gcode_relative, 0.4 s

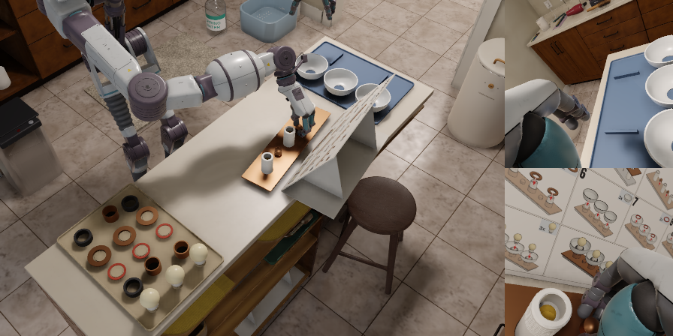R 710 292 42, -1 0 -100, 99 -11 -1, 19, tips 21 39 152, 34 76 154, 9 79 155. L 381 615 192, 0 -1 -100, -70 -71 0, 119, tips 22 14 152, 34 -130 153, 9 -130 155. Camera 1558 -551 1267, -50 38 -78, 60 80 0

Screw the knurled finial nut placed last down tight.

T1 G91 G1 X-0.8 Y-0.6 Z-0.5 A0.4 B-0.2 C41.3 S22.1
T1 M100 (thumb) -0.7 -3.4 1.1
T1 M100 (index) -0.1 1.2 0.9
T1 M100 (middle) -0.1 1.2 0.6
T2 G91 G1 X-0.3 Y0.1 Z0.0
